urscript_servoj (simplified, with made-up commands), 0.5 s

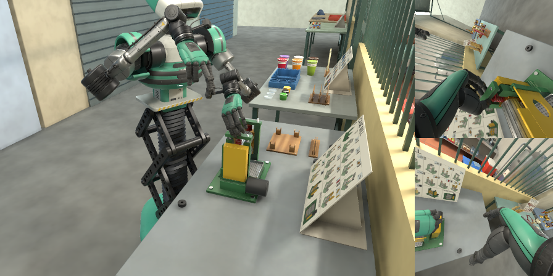R joints 82 48 -44 107 61 -106 46, 506 -219 423, 0 0 -100, 100 -8 0, 96, tips 15 -12 123, 24 105 124, 6 106 125, -10 40 66, -21 39 59. L joints 48 14 -51 105 23 -72 -8, 525 -67 227, 49 10 -87, -46 88 -16, 17, tips 14 -31 124, 20 -64 126, 4 -62 125, -12 -55 121, -27 -59 109. Torso joints 314. Base. Camera 1243 -783 706, -70 56 -44, 63 78 -1
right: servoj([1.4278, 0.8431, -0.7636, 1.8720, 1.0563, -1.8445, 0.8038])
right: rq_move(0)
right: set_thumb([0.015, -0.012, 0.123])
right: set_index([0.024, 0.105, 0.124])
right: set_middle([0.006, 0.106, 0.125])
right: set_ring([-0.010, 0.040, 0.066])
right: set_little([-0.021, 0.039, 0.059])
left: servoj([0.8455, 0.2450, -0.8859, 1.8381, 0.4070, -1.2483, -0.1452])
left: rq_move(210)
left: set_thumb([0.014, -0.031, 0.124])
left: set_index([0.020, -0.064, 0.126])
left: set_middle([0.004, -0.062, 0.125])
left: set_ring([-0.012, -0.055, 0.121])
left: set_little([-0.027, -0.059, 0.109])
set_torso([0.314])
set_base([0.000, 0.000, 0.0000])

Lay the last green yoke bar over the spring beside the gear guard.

right: servoj([1.4269, 0.8443, -0.7631, 1.8718, 1.0566, -1.8435, 0.8030])
right: set_thumb([0.015, -0.013, 0.123])
right: set_middle([0.006, 0.107, 0.125])
right: set_little([-0.021, 0.039, 0.058])
left: servoj([0.8281, 0.2487, -0.8962, 1.8303, 0.3926, -1.2233, -0.1438])
left: rq_move(250)
left: set_thumb([0.017, -0.051, 0.117])
left: set_index([0.020, -0.047, 0.120])
left: set_middle([0.004, -0.058, 0.124])
left: set_little([-0.027, -0.060, 0.109])
set_base([0.000, 0.000, 0.0005])
